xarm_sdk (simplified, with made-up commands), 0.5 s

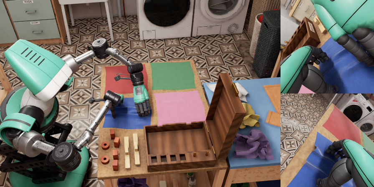R 485 79 22, 1 1 -100, -22 98 1, 75, tips 15 3 124, 21 91 125, 4 95 125, -12 88 122, -27 90 108. L 626 105 21, 17 3 -98, -21 98 0, 71, tips 15 -3 124, 21 -88 126, 4 -90 125, -12 -91 121, -28 -93 108. Base. Camera 852 -935 1171, -15 70 -70, 98 17 -4
right.set_servo_cartesian([485.2, 79.0, 22.3, 179.6, 0.7, -167.4])
right.set_gripper_position(664)
right.move_thumb(14.7, 3.3, 124.2)
right.move_index(20.8, 91.1, 125.2)
right.move_middle(4.1, 95.5, 125.1)
right.move_ring(-12.3, 88.3, 121.6)
right.move_little(-27.3, 90.2, 108.5)
left.set_servo_cartesian([626.0, 105.1, 21.5, -179.8, 10.2, -167.6])
left.set_gripper_position(624)
left.move_thumb(15.1, -3.3, 124.4)
left.move_index(21.3, -87.6, 125.5)
left.move_middle(4.2, -90.0, 125.1)
left.move_ring(-12.4, -91.1, 121.5)
left.move_little(-27.6, -92.7, 108.0)
base.move(0.0, 0.0, 0.0)

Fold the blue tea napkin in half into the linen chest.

right.set_servo_cartesian([484.8, 79.7, 39.4, 179.7, 0.7, -167.4])
right.set_gripper_position(740)
right.move_thumb(14.7, -2.6, 124.2)
right.move_index(20.9, 95.2, 125.2)
right.move_middle(4.1, 95.7, 125.1)
right.move_ring(-12.3, 95.3, 121.6)
right.move_little(-27.5, 97.4, 106.6)
left.set_servo_cartesian([625.2, 105.2, 38.2, -179.9, 10.2, -167.7])
left.set_gripper_position(632)
left.move_thumb(15.2, -3.4, 124.4)
left.move_index(21.3, -89.7, 125.5)
left.move_middle(4.3, -89.5, 125.5)
left.move_ring(-12.2, -90.2, 121.5)
left.move_little(-27.5, -92.8, 108.1)
